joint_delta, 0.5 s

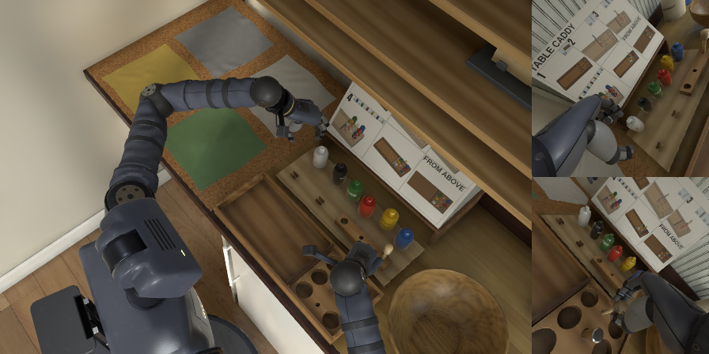R joints 76 39 -71 118 -122 78 -134, 503 -64 110, 0 0 -100, 87 50 0, 18, tips 15 30 124, 23 60 125, 6 65 125, -10 42 56, -22 42 51. L joints 75 62 -56 107 73 -79 26, 557 288 182, 0 0 -100, -97 26 0, 55, tips 15 -12 124, 21 -81 125, 4 -81 125, -13 -82 122, -27 -84 109. Torso joints 702. Base. Camera 113 -374 1332, 22 45 -87, 90 -44 0

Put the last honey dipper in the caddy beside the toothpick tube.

R501500501500501501500512t500495500i500509500m501504500r500498507l501497507 L500500500500500500500501t500500500i500500500m500500500r500501500l500501500
